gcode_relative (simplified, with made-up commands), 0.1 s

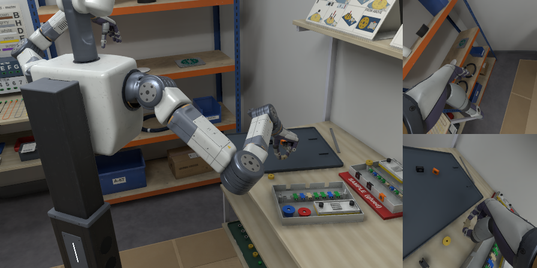R 428 -527 97, 0 0 -100, 80 -60 0, 12, tips 15 29 124, 15 67 125, 7 45 63, -10 41 57, -22 41 51. L 551 297 465, 0 0 -100, -100 0 0, 96, tips 15 12 123, 21 -106 124, 4 -106 125, -13 -107 122, -28 -104 102. Base. Camera -817 -796 814, 81 40 -44, 41 -91 -6

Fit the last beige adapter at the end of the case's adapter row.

T1 G91 G1 X-15.8 Y-5.2 Z0.1 A0.2 B0.0 C6.2 S0.0
T1 M100 (ring) 0.4 1.4 -1.5
T1 M100 (little) -0.4 1.0 0.3
